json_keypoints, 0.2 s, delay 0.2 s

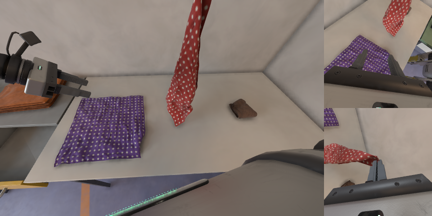R 439 -237 1339, 79 -11 -60, 59 -9 80, 2. L 461 141 1091, 15 -69 -70, -98 -21 0, 58. Base. Head -17 52. Camera 112 -22 1342, 59 -18 -78, -30 -96 0
{"right": {"points": [343.5, -223.3, 1410.8, 432.2, -236.1, 1330.3, 445.0, -238.0, 1347.7]}, "left": {"points": [443.0, 224.5, 1175.4, 423.1, 133.1, 1090.8, 499.1, 149.6, 1090.8]}, "base": [0.0, 0.0, 0.000], "head": [-0.301, 0.900]}

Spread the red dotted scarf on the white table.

{"right": {"points": [348.2, -217.1, 1469.2, 446.7, -229.1, 1400.7, 457.8, -230.6, 1420.8]}, "left": {"points": [459.3, 185.5, 1179.9, 439.2, 84.5, 1107.0, 516.0, 99.4, 1107.2]}}
